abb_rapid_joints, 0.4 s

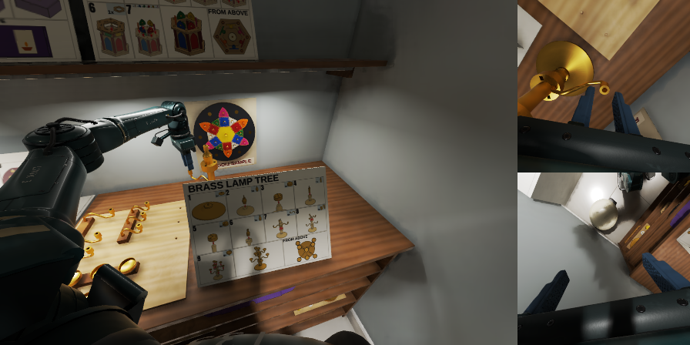R joints 157 70 -125 101 -64 115 -151, 349 -400 416, -1 0 -100, 0 100 0, 110. L joints 96 60 -100 55 -85 88 151, 517 536 186, 0 0 -100, 40 92 -1, 28. Torso joints 411. Base. Head 25 35. Camera 109 37 556, 74 35 -57, 42 -91 0
T_ROB_R: MoveAbsJ [156.7,70.3,-125.2,100.5,-64.1,115.3,-150.7], vmax, fine, tool0;
T_ROB_R: g_MoveTo 110.0;
T_ROB_L: MoveAbsJ [96.4,60.1,-100.0,54.9,-84.6,88.4,150.7], vmax, fine, tool0;
T_ROB_L: g_MoveTo 27.8;
Set_torso [411.3];
Set_base [0.0,0.0,0.0];
Set_head [25.0,35.1];

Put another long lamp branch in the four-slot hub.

T_ROB_R: MoveAbsJ [156.8,70.3,-125.1,100.6,-64.1,115.4,-150.6], vmax, fine, tool0;
T_ROB_L: MoveAbsJ [96.4,60.2,-100.0,55.1,-84.6,88.4,150.7], vmax, fine, tool0;
Set_base [-3.4,7.3,6.2];
Set_head [24.9,35.0];
